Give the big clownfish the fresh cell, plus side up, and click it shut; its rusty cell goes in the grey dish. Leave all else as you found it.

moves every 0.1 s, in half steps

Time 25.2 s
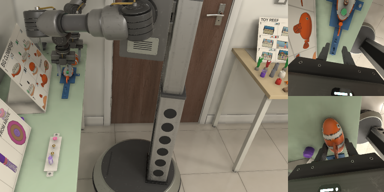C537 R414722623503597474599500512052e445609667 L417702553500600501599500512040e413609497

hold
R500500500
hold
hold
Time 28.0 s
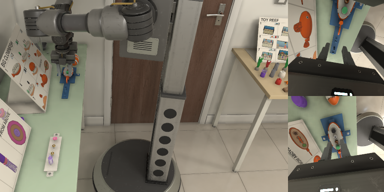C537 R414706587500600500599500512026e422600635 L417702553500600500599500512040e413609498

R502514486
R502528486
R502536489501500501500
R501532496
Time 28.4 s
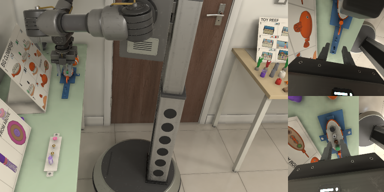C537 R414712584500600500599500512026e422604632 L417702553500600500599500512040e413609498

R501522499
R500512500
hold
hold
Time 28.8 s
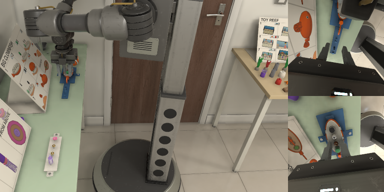C537 R414714584500600500599500512026e422607631 L417702553500600500599500512040e413609498

R501498501500500500474
hold
R500500500
hold
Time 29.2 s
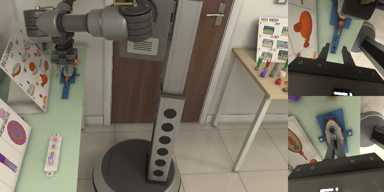C537 R414714584500600500599500512010e422607631 L417702553500600500599500512040e413609498

hold
hold
R500488500
R500476500
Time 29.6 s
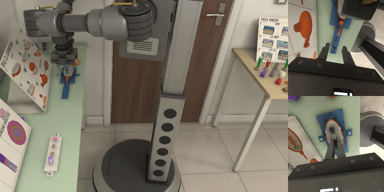C537 R414713584500600500599500512010e422606631 L417702553500600500599500512040e413609498

R499466504
R498464509500498500500
R488470522503490503500
R479480538507482504500
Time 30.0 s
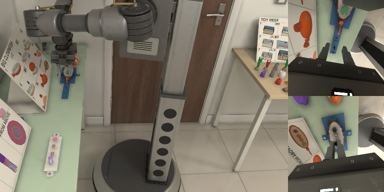C537 R413707586499600501599501515010e422601634 L417702553500600500599500512040e413609498

R467494559513474507500e502476513
R459500574513468509500
R454502580515466511500e514496535
R454502583515466511500e517504537
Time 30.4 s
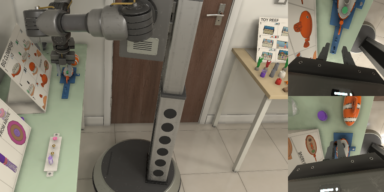C537 R405706599493599509594504535010e424598639 L417702553500600500599500512040e413608498

R455502581516466512500e519504539
R455502581516464512500e522506542
R454502580516466512500e523506543
R454502580515466511500e528510547
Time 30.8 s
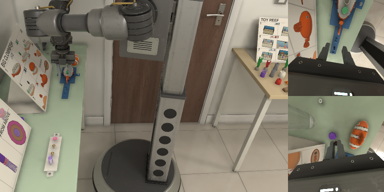C537 R395707618481597517580506560010e428599647 L417702553500600500599500512040e413608498

R451502583515466511500e532512551
R451502586515464511500e533508550
R446502586516464512500e535510548
R443500583516464512500e531512540
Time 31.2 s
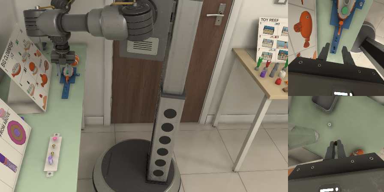C537 R384707635469593521563503578010e434601656 L417702553500600500599500512040e413608498

R441500576515466511500e528512534
R441500570513466512500e527512530
R442502558511466515500e527510530
R441500549509464517500e524512524
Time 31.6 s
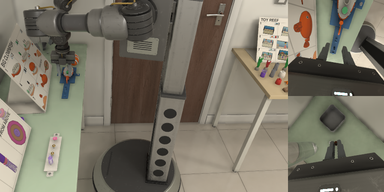C537 R373707648457588520542500591010e439603662 L417702553500600500599500512040e413608498

R435498541506464517500e522518520
R432498533504464517500e516522512
R435502530504468517500
R439502528502472515500
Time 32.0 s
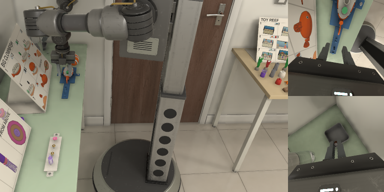C537 R359707656444582512520500598010e442607664 L417702553500600500599500512040e413609498

R460510517502480510500
R478514507
R494512497500496503500 L501500499
R498504496
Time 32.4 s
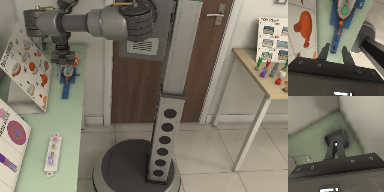C537 R355710658440580508513500599010e442611663 L417702553500600500599500512040e413609498

hold
hold
hold
R494510500
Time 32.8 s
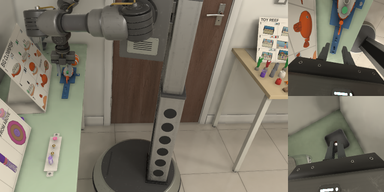C537 R355710658440580508513500599010e442611663 L417702553500600500599500512040e413609498

R493520502
R493534502
R494542503
R494538500
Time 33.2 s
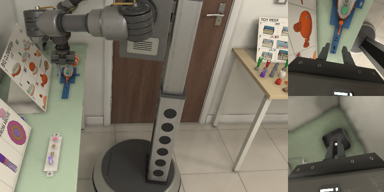C537 R354717658440580508513500599010e440616659 L417702553500600500599500512040e413609498

R499526501
hold
R501502499
hold
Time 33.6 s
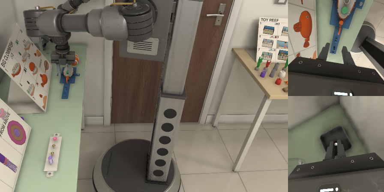C537 R353719658440580508513500599010e440619657 L417702553500600500599500512040e413609498

hold
R500500500500500500511
hold
hold
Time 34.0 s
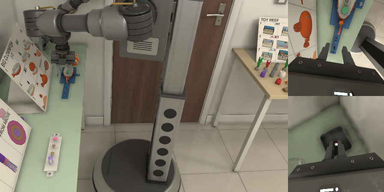C537 R353719658440580508513500599019e440619657 L417702553500600500599500512040e413609498

hold
hold
hold
R500494500
